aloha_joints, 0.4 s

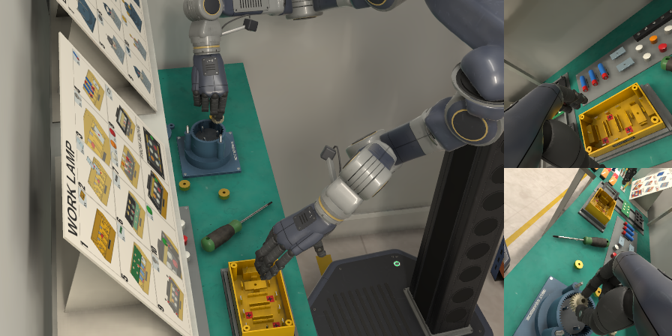R joints 60 56 -71 89 88 -89 -61, 453 -213 912, 0 0 -100, 10 99 0, 3, tips 15 34 124, 16 59 125, 6 44 69, -10 41 61, -21 40 55. L joints -49 39 76 125 -18 -100 -44, 426 247 939, 0 0 -100, -100 0 0, 96, tips 15 12 123, 21 -106 124, 4 -106 125, -13 -107 122, -28 -104 102. Torso joints 581. Base. Camera 794 1168 2146, -21 -68 -70, -96 27 3
[-0.857, 0.688, 1.332, 2.180, -0.311, -1.745, -0.764, 1.00, 0.015, 0.012, 0.123, 0.021, -0.106, 0.124, 0.004, -0.106, 0.125, -0.013, -0.107, 0.122, -0.028, -0.104, 0.102, 1.043, 0.982, -1.232, 1.553, 1.532, -1.546, -1.073, 0.03, 0.015, 0.034, 0.124, 0.016, 0.059, 0.125, 0.006, 0.044, 0.069, -0.010, 0.041, 0.061, -0.021, 0.040, 0.055, 0.581, 0.000, 0.000, 0.000]

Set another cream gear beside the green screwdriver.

[-0.862, 0.683, 1.338, 2.179, -0.307, -1.740, -0.763, 1.00, 0.015, 0.012, 0.123, 0.021, -0.106, 0.124, 0.004, -0.106, 0.125, -0.013, -0.107, 0.122, -0.028, -0.104, 0.102, 1.011, 0.966, -1.242, 1.711, 1.429, -1.451, -0.747, 0.00, 0.015, 0.037, 0.123, 0.016, 0.056, 0.124, 0.006, 0.044, 0.069, -0.010, 0.041, 0.061, -0.021, 0.040, 0.055, 0.582, 0.000, 0.000, 0.000]
